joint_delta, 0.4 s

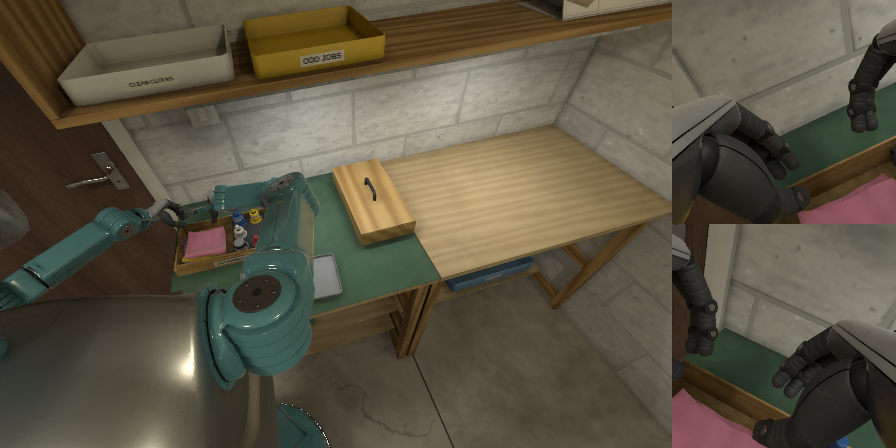R joints 81 18 -108 62 42 -23 88, 655 -50 906, 12 40 -91, 99 1 14, 34, tips 15 23 125, 21 71 125, 4 72 125. L joints 61 17 -68 63 34 -37 60, 655 44 909, 14 -41 -90, -99 0 -15, 17, tips 15 -32 124, 21 -63 125, 4 -64 125. Torso joints 363. Base. Camera -127 -297 1609, 65 -14 -75, -27 -96 -6

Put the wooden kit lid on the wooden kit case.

R541552486599503457480506t500497500i500503500m500503500 L475552491606450508535503t500502500i500499500m500500500
